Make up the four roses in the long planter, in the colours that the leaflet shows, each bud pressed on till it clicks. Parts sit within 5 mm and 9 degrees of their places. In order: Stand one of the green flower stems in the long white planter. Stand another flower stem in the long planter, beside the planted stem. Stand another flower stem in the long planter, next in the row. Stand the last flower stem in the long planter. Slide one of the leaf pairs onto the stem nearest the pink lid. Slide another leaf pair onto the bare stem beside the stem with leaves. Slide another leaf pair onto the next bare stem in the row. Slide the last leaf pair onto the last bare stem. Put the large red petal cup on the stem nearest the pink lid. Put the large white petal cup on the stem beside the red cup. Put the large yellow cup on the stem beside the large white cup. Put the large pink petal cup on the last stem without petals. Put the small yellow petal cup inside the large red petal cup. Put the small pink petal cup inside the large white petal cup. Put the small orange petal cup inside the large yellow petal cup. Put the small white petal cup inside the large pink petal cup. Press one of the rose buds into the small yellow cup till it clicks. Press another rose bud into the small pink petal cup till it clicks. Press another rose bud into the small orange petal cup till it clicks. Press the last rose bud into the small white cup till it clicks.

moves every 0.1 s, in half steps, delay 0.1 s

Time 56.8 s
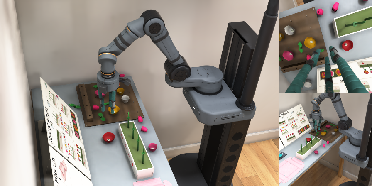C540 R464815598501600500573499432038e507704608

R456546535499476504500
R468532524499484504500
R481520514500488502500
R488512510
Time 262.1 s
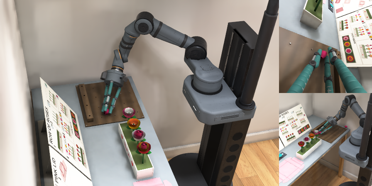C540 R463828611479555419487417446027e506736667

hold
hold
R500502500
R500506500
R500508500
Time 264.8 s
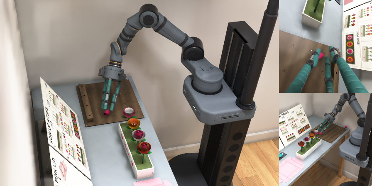C540 R463822609487581444480442421037e510714649

R490504490562500487500
R494504490560500488500
R494504490558500488500
R493502492549500490500
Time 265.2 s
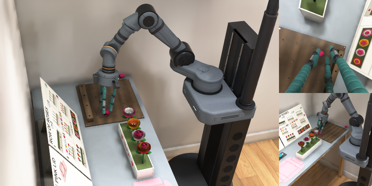C540 R462823606496598483476483405037e505709627

R495502497539500492500
R498500500528500496500
R498500500519500498500
R498502500511500498500
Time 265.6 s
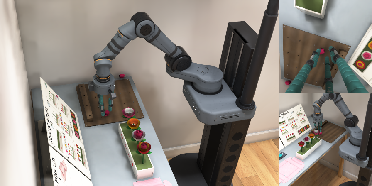C540 R462823605502600507476507403037e502711615

hold
R500500502
hold
hold
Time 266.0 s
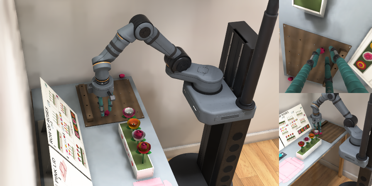C540 R461823606502599510476510404037e501711614

hold
hold
R502510500500512500500
R502522498500522500500
R502532500500520500500
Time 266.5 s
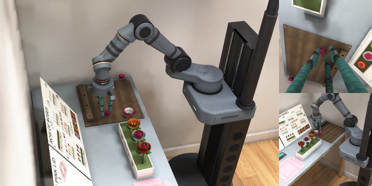C540 R462824606503599510470511405037e500712614

R502534502500512500500
R503528503500506500500
R502520500
R500512500
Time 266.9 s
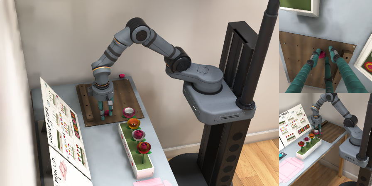C540 R462831606504599510462511408037e497715613

hold
hold
R500500500500500500487
hold
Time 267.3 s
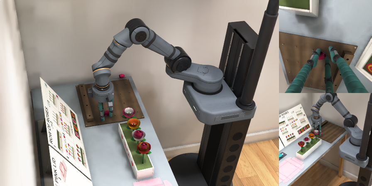C540 R462832606504599510462511408037e497716613

hold
hold
hold
hold
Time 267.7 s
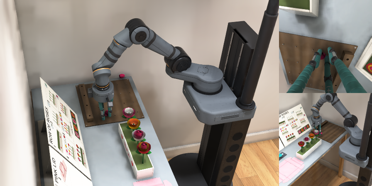C540 R462832606504599510462511408026e497716613

R500484500491498502500
R505470497481498502500
R513474497464494505500
R518486494447492509500e536486600
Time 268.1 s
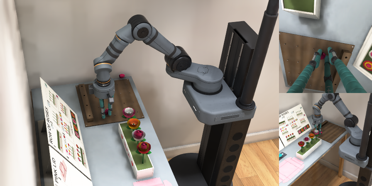C540 R463828605502600496464497407026e501711620

R519492496438492511500e534506618
R519492496436490511500
R518492494434490510500
R519490490430490511500
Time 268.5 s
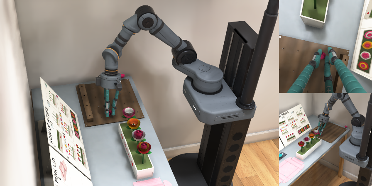C540 R468826604496589454472455415026e507715643

R518488492426490513500
R517486496425490515500
R517486496430492513500
R517486496432492512500
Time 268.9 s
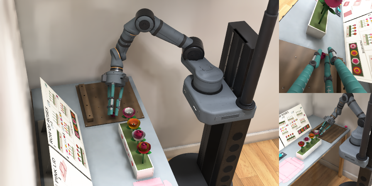C540 R472823602494549413486414452026e504732662

R515490499443494510500
R512498501455496509500
R508506500472498504500
R504512499487498501500
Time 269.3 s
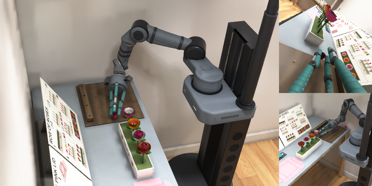C540 R474823602495525403491403476026e501751670

R502512498
R500506500498500500500
R500502500
R500500500
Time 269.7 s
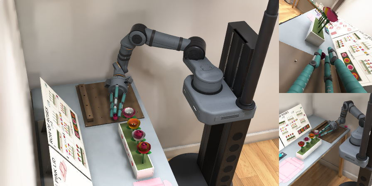C540 R474824602495522403492403478026e500754670

hold
R500502500
R500506500
R500508500
R500508500
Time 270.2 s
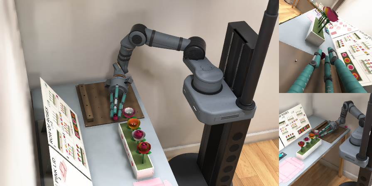C540 R474825602495522403492403478026e500755670

R500508500
R500508500
R500508500
R500500500
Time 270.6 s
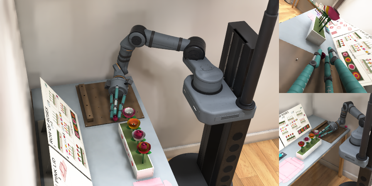C540 R474827602495522403492403478026e499756670

hold
hold
hold
hold
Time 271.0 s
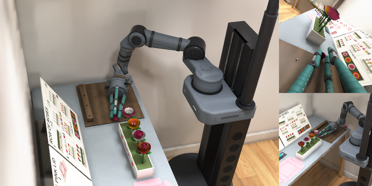C540 R474827602495522403492403478026e499756670

hold
R500500500500500500514
hold
hold
hold
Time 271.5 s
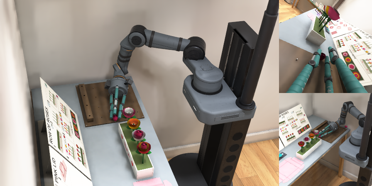C540 R474827602495522403492403478038e499756670

hold
hold
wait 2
R500484500504498501500
R500470500512496503496
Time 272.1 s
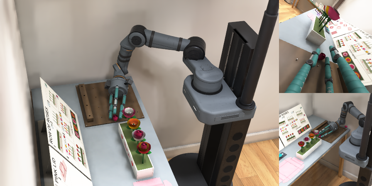C540 R474825602496523403492403477040e499754670

R500476498531492507500
R503490497551486509500
R503500495563482510500
R500506498567482510500
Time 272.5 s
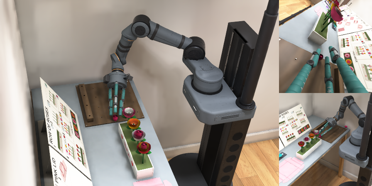C540 R475822602501554416500416446036e504732662

R498508500569482511500
R498506502571480511500
R498504500571480511500
R496504501569482511500
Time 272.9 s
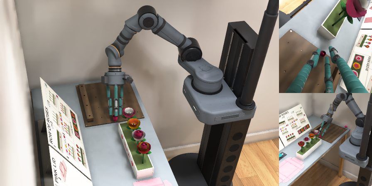C540 R475823602505588453516453413036e509714643

R496502501561484511500
R496502501553486509500
R498502502541490507500
R498500502532492505500
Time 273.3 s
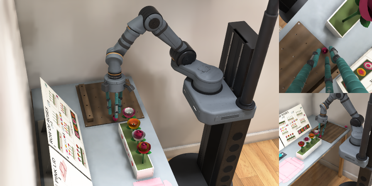C540 R474824602501599489527489404036e511708626

R500500502522494503500
R498500502514496501500
hold
hold
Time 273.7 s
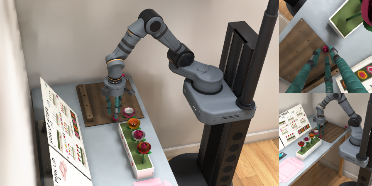C540 R474824602500600500529500404036e511708621

hold
hold
hold
R505512497
R509520498
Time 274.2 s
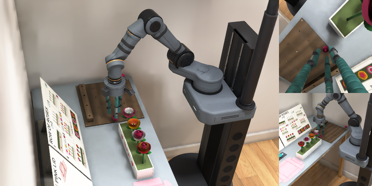C540 R475825602500600500530500404036e510708620

R507522497
R502516498
R500508500
hold
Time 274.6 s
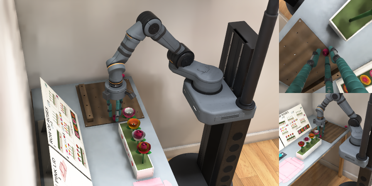C540 R475828601500600500530500404036e509710619

hold
R500500500500500500482
hold
hold
hold
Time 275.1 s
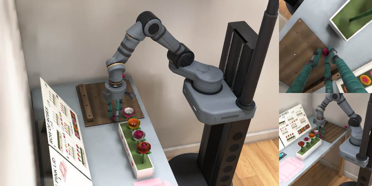C540 R475828601500600500529500404025e509710619

hold
hold
R500500500500500500494
hold
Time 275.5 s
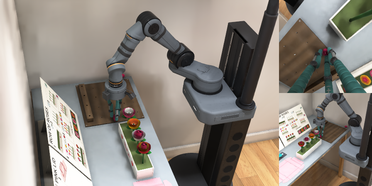C540 R475828601500600500530500404022e509710619

hold
hold
hold
R500476500
R500450500
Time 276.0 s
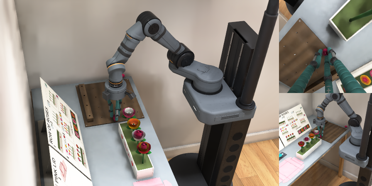C540 R475826601500600500530500404022e510709620

R500424500
R502410498
R504402491502500500500
R508404481
